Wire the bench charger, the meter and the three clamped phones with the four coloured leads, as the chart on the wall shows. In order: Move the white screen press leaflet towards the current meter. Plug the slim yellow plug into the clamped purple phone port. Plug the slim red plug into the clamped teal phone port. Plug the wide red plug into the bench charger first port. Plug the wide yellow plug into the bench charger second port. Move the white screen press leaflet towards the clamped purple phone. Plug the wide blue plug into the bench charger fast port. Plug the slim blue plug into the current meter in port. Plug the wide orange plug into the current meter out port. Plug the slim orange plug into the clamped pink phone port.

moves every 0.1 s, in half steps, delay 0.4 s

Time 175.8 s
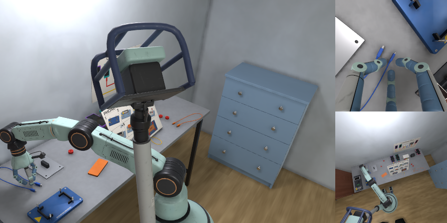C531 R370757495523596485468493406024t500480647i517510647m483510647e438676483

R501512483500502500500
R501514480
R499512482
R499508489
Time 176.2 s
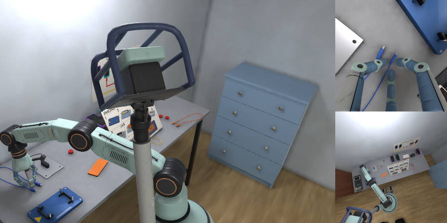C531 R370759494522596485468493406024t500480647i517510647m483510647e438676483

hold
hold
hold
R499514502500502500500
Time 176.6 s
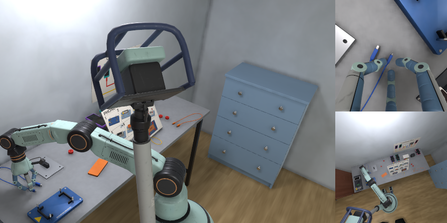C531 R370762490522596485467493406024t500480647i517510647m483510647e438676481

R499526502
R499530502
R502526501
R503524500
